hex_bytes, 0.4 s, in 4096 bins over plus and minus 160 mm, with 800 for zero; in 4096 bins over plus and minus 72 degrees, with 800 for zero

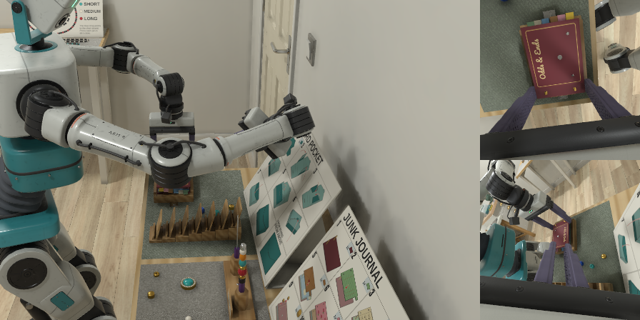R -7 647 1263, -58 56 59, 69 72 -1, 17. L -181 810 1448, 0 100 0, -100 0 -9, 95. Base. Camera 865, 1 48 88, 100 -2 0

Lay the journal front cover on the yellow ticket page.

800800800800800800DE77FF7FF8058008008001F9800800800
